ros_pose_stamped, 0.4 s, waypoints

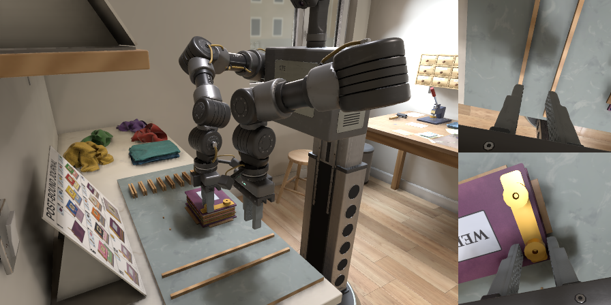R 489 65 897, 0 0 -100, 8 100 0, 32. L 456 265 952, 0 0 -100, 0 -100 0, 29. Base. Camera 790 785 1371, -43 -83 -36, -88 47 -1
right_pose: {position: {x: 0.4893, y: 0.0648, z: 0.8967}, orientation: {x: -0.038, y: -0.999, z: 0.002, w: 0.000}}
right_gripper: {position: 0.0317}
left_pose: {position: {x: 0.4563, y: 0.2652, z: 0.9522}, orientation: {x: -1.000, y: -0.001, z: 0.001, w: 0.000}}
left_gripper: {position: 0.0288}
base: {forward: 0.0000, left: 0.0000, turn_left: 0.000}

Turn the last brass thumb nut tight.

right_pose: {position: {x: 0.4895, y: 0.0656, z: 0.8971}, orientation: {x: -0.040, y: -0.999, z: 0.002, w: 0.000}}
right_gripper: {position: 0.0000}
left_pose: {position: {x: 0.4563, y: 0.2644, z: 0.9523}, orientation: {x: -1.000, y: 0.000, z: -0.003, w: 0.002}}
base: {forward: 0.0000, left: -0.0001, turn_left: -0.001}
